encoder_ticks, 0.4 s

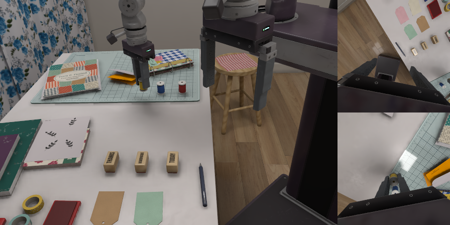R joints 51 53 101 1 26 -52, 304 -488 72, 0 1 -100, 0 -100 -1, 26. L joints -32 31 90 0 59 32, 406 -30 264, 0 0 -100, 0 -100 0, 110. Torso joints 672. Camera 808 284 554, -51 -66 -55, -76 65 -6
2630,2647,3201,2059,2349,1456,26,1685,2398,3077,2050,2717,2410,110,672

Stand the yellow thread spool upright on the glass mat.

2684,2712,3101,2043,2379,1415,0,1686,2397,3078,2050,2716,2409,110,672
